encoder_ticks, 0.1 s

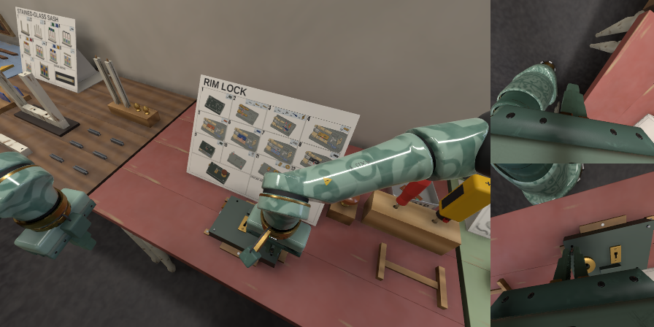R joints 93 22 -111 118 -131 86 -79, 359 -61 65, 0 0 -100, 46 89 0, 8. L joints 76 77 -87 129 -135 93 -77, 358 333 98, 0 0 -100, 98 -21 0, 0. Torso joints 291. Base. Head 0 48. Camera 164 0 565, 67 0 -74, 0 -100 0
3110,2300,784,3389,552,3024,1155,8,2913,2929,1058,3516,517,3108,1173,0,291,0,0,2048,2048,2594

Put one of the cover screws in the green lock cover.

3103,2301,778,3386,544,3018,1157,0,2913,2929,1058,3516,517,3108,1173,0,291,0,0,2048,2048,2594
